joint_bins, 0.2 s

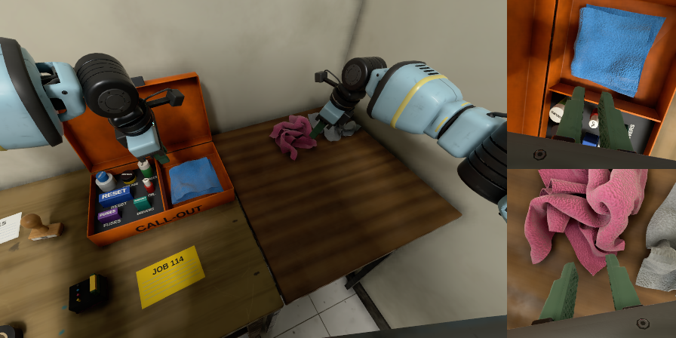R joints 105 29 -77 52 86 -71 -28, 709 -251 870, 23 25 -94, 74 -67 1, 31. L joints 128 36 -106 97 85 -69 -12, 585 166 933, 27 -6 -96, -93 -28 -24, 16. Torso joints 404. Base. Head -6 49. Camera 192 -8 1306, 66 -7 -75, -10 -100 0

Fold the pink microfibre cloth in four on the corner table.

126 125 127 124 124 131 141 72 128 128 128 128 128 128 128 38 128 128 128 128 128 128
